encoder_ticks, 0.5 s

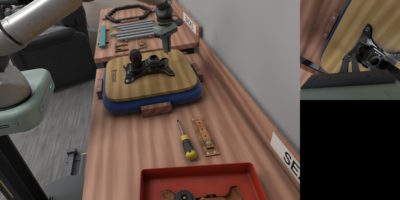R joints -8 62 33 62 -32 65 -89, 655 271 150, 0 0 -100, -78 -63 0, 9. Torso joints 559. Base. Camera 492 -770 624, 4 81 -58, 99 -13 -11
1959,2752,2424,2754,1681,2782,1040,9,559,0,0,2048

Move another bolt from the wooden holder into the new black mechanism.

1913,2806,2420,2706,1665,2770,1020,0,559,0,0,2048
